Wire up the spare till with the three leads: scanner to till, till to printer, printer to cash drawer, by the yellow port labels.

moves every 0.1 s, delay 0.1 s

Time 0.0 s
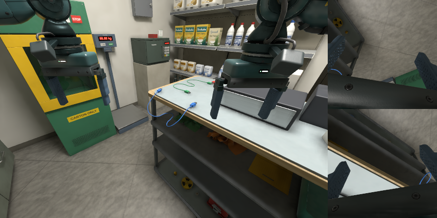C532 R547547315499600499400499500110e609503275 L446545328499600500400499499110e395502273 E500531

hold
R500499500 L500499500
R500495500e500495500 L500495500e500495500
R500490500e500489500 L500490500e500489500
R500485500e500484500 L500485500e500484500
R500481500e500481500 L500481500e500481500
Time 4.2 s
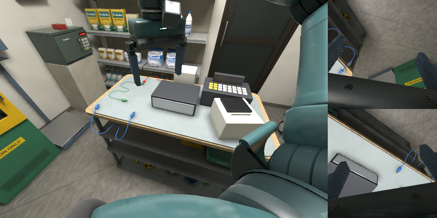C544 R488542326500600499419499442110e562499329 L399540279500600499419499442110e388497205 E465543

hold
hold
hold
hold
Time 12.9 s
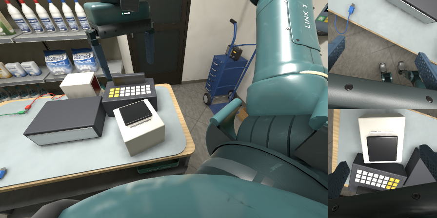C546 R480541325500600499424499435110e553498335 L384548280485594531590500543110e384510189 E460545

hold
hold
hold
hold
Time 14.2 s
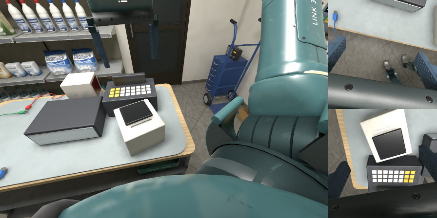C546 R481539327500600500405500470099e555495332 L399551290496594533599500511099e384510198 E460545

R504511506501530500500 L540529525499525500500e501505531
R504512506501531500500 L541530524499525500500e502506533
R504512507501531500500 L540529524499525500500e503508535
R504512507501530500500 L540529524499525500500
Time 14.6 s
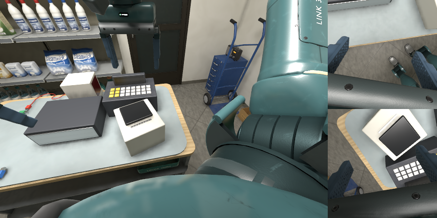C546 R483544330501600502402500520099e557495332 L418565302509595530595500470099e385512213 E460545

R503512507500530501500 L540530524499526500500
R504512507500531500500e504498497 L540529524499526500500
R504511506501531500500e503498497 L539528524499525501500
R504511505501530500500e502505503 L539528523499524501500
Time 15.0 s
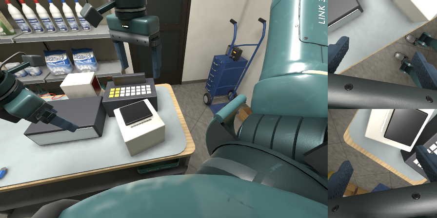C546 R484549333501600502418500557099e559495331 L433576311517596523580500440099e389519230 E460545

R504512506501530500500e502507505 L538529523500524501500
R504512507500531500500e502504502 L538529523500524500500
R504512507500530500500e501505503 L531527519500521500500
R503511506500531500500e501508505 L525524515500517501500
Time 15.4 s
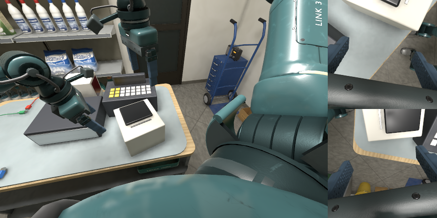C546 R486554335503600501450500587099e560497333 L448588320524596515556499417099e397527246 E460545

R504512506500531499500 L515517509500510501500
R504512506500531499500e501508505 L507510504500504500500
R503512506501531500500e502510506 L501504501
R503511505501529500500
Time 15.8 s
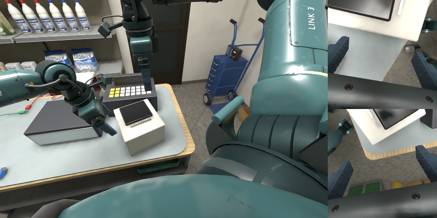C546 R488559338504600500499500600099e560501335 L453594322525596513547500412099e400530251 E460545

R502507503500518500500
hold
L500500500
hold
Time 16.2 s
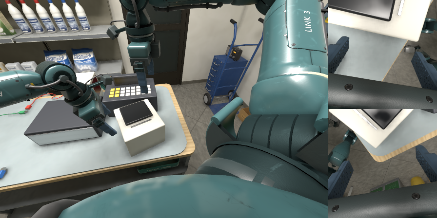C546 R488561339504600500509500600099e561502335 L453594322525596513548500412099e400530251 E460545

R501500501500502500500
R502504503500512500500e501506503
R503509505500524499500e502510505
R503512506500530499500
R503512506500531500500e503509504
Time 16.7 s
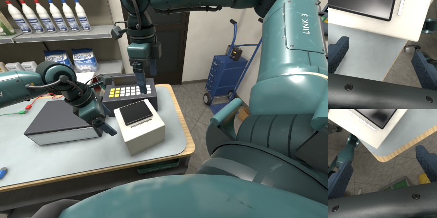C546 R489563340505600498532500595099e561504337 L453594322525596513548500412099e400530251 E460545

R504512505500531500500e504512505
R504512505499530500500e503510504
R503512506499530500500
R503512506499531500500e504509503
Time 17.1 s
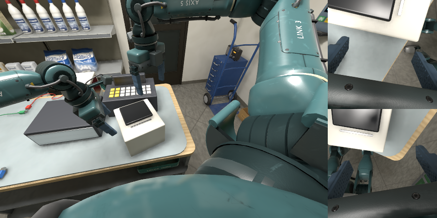C546 R490568342504600495570500571099e563508338 L453594322525596513548500412099e400530251 E460545

R503512506500531500500e505512504
R503512506500530500500e505509502
R503512506499531500500e505507501
R503511506499531500500e506510502
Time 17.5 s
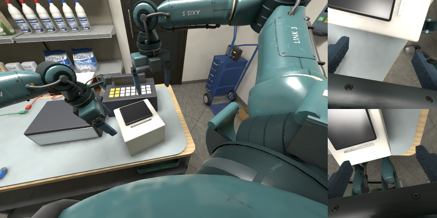C546 R492573345502600493594500534099e565512339 L453594322525596513548500412099e400530251 E460545

R503512506499531500500e506512503
R503512507499531500500
R503512507500530500500
R503512506500530500500
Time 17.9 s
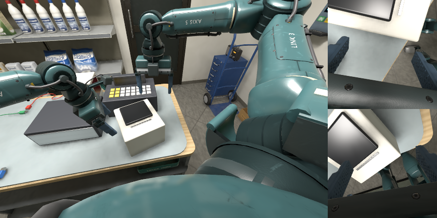C546 R493578348499600491599500489099e567516340 L453594322525596513548500412099e400530251 E460545

R503512506499530501500e507512501
R503511506499531501500e508514501
R503511507499531501500e507507499
R503512507500531500500e506505499
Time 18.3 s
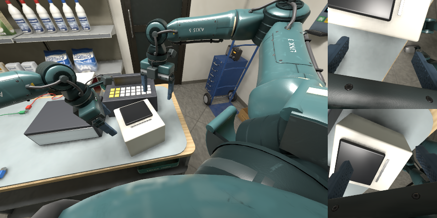C546 R494583350495600492585500447099e571520340 L453594322525596513548500412099e400530251 E460545

R503513506500530500500e507511500
R502514505500527501500e505513501
R502515505499521501500
R501515504500514500500
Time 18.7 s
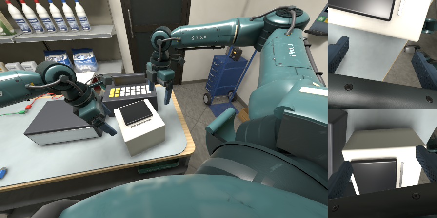C546 R495590353491599494553500415099e573525340 L453594322525596513548500412099e400530251 E460545

R501513502500508500500
R500509500
R500505500
hold
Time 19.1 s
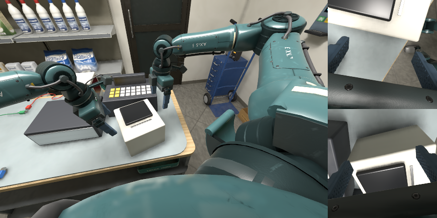C546 R496594354491599495547500412099e573526341 L453594322525596513548500412099e400530251 E460545

hold
R500500500
R500501500 L500501500
R499507501 L499506501500501500500
R498515502 L498513503
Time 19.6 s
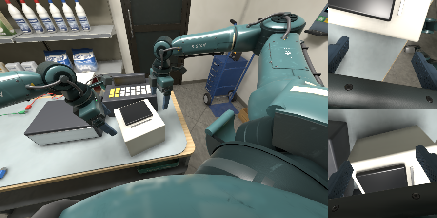C546 R495595354491599495547500412099e572526341 L452595322525596513547500412099e400531251 E460545

R497526503 L498523503500500501500
R498534503 L498531503
R499537502e493515505 L499535502
R500536501 L500535501
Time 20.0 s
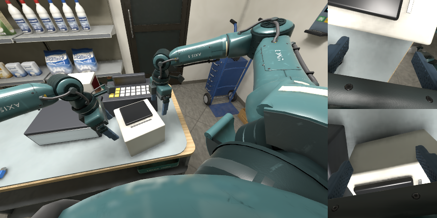C546 R495610355491599495547500412099e570530343 L452608323524596513547500412099e401537252 E460545

R500532500 L500533500
R499525500 L500526500
R496514498 L503514502
R492505496 L507505504
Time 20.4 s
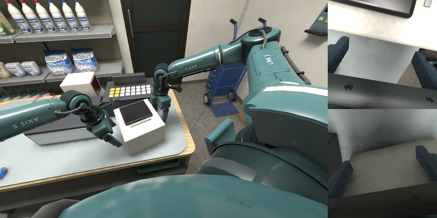C546 R494618354491599495547500412099e567534344 L452617324524596513547500412099e402543254 E460545

R489501494 L507500504
R486500492 L504500502
R481499490 L494500497
R473497486 L487499492
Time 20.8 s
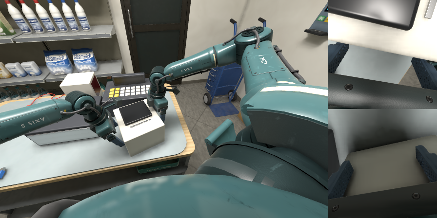C546 R490620352494600496548499412099e561534345 L452617323523597513547500412099e402543254 E460545

R466496483499499503500 L482499489501500499500
R464496483499498504500 L481499488501498499500
R468496489498493504500 L490499488500493499500e490492491
R473496495498488505500 L500499489500488499500
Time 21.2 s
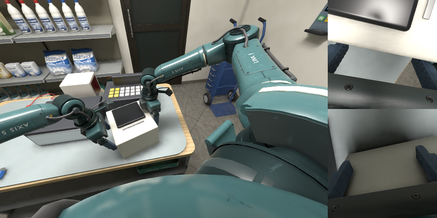C546 R482619350496600496554499416099e553533347 L446617319522597514554500416099e397541249 E460545

R476497500498484505500 L508499490500485499500
R478497501498482505500 L512500491501483498500
R479498501497480504500 L515499494501482498500
R479498500497479504500 L517498496501481498500
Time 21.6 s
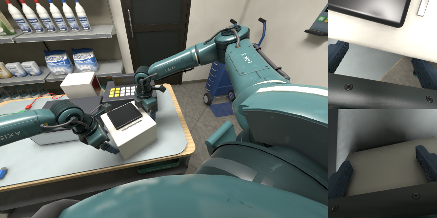C546 R478619353496600495567499426099e549534348 L448618315518597517568500427099e397538248 E460545

R479498499498477504500e485499501 L519498498502480498500
R479498498498476503500e483501501 L520498499502479497500
R479498496498477502500e482504501 L520497500502479497500
R480499494497477502500e483503500 L519497502503479498500
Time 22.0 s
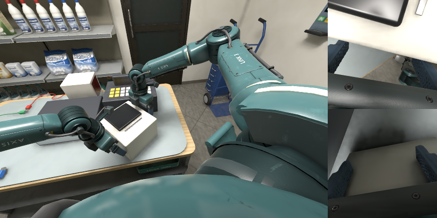C546 R473619357497600494583499445099e542535348 L454618311513597521584500446099e398535249 E460545

R480499493497476503500 L518497504503478498500
R480498493497476502500 L517497505503478498500
R480498492497476502500 L517496506503478498500
R481500490497477501500 L517498506503478498500
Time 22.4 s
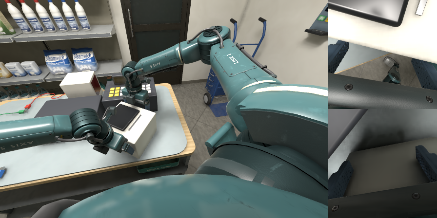C546 R466618359498600493596500471099e536534348 L461617310506597524596501472099e402533253 E460545

R482500489497477501500 L516498508503478499500
R483501488496477501500 L514497509503479499500
R486501487496480501500 L511497510503482499500
R489501487497484500500 L507497510503486499500
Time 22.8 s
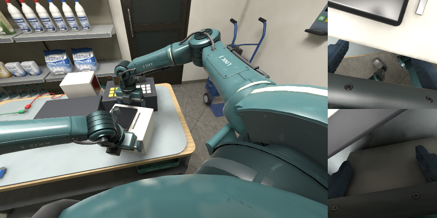C546 R461617359499600492600500490099e530536347 L466617310502597525600501491099e407533257 E460545

R493501487 L503497509503490499500
R496501488496492500500
hold
R499501491497495500500 L499499507
